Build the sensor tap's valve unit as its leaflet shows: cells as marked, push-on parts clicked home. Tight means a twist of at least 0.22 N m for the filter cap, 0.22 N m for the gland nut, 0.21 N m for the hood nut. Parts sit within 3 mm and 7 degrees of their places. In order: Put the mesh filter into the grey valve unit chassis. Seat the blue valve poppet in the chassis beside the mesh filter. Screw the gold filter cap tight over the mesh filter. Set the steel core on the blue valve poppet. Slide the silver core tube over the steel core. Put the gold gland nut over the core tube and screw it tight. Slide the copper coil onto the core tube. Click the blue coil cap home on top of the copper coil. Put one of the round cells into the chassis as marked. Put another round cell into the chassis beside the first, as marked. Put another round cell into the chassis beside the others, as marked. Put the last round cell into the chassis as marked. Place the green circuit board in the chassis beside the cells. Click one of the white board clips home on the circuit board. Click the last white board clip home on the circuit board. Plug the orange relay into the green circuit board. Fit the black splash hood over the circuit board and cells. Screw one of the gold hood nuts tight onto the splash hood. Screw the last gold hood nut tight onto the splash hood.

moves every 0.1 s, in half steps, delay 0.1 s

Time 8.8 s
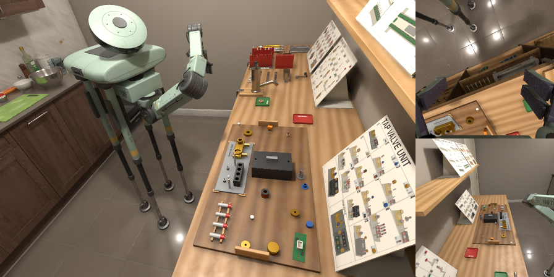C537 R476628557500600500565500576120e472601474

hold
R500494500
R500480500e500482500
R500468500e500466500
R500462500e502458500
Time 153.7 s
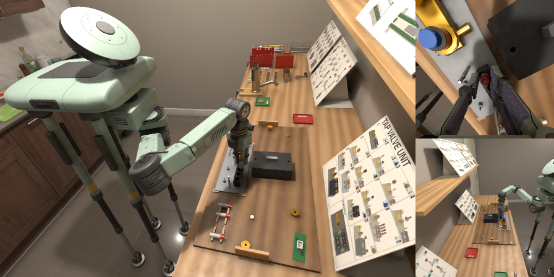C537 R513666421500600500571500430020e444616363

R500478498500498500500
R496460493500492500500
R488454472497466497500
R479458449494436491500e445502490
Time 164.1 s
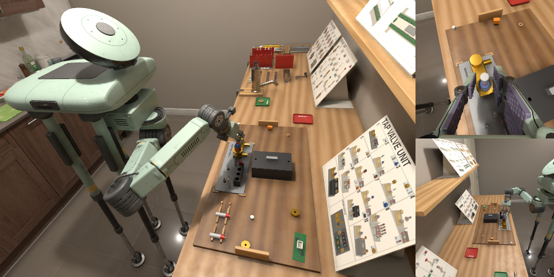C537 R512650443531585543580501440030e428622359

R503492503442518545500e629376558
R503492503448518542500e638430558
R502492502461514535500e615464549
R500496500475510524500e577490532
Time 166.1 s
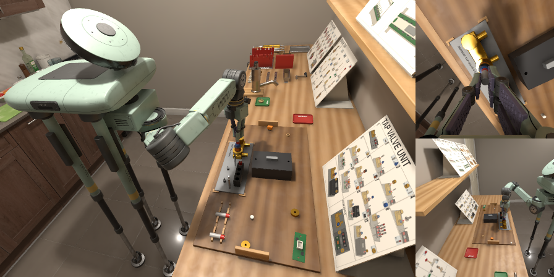C537 R513647443500600500571500429012e458603373

R495482438
R493492410
R493502395
R494512397
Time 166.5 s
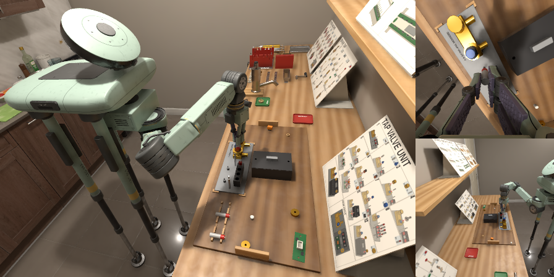C537 R512645426500600500571500429012e448608367

R495532419
R498548451e466524483
R500548480e472496496
R499538494e482492500
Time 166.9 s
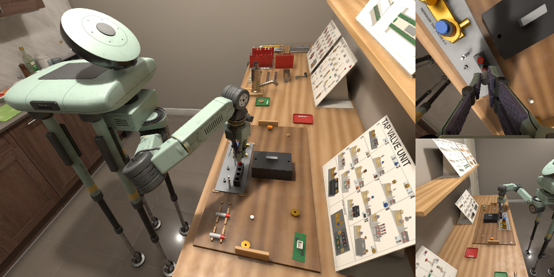C537 R511654414500600500571500429012e439613363

R498522500500500500500e494500499
R500508500e498502498
hold
hold
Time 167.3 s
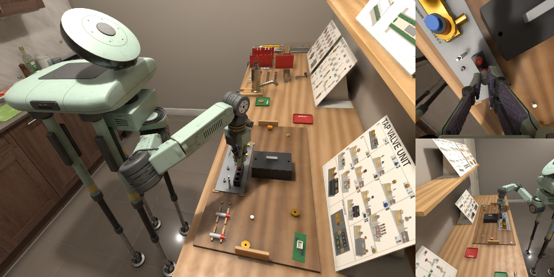C537 R511656414500600500571500429012e438613363

hold
R500504500
R500508500
R500512500
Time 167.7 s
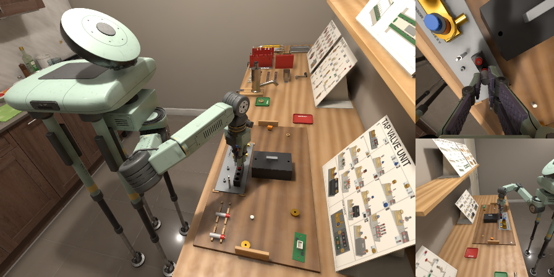C537 R511657414500600500571500429012e438613363

R500512500
R500512500
R500512500
R500512500
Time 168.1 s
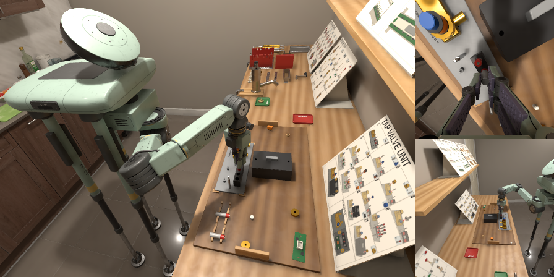C537 R511660414500600500571500429012e438614363

R500510502
R500510502
R500512500
R500512500
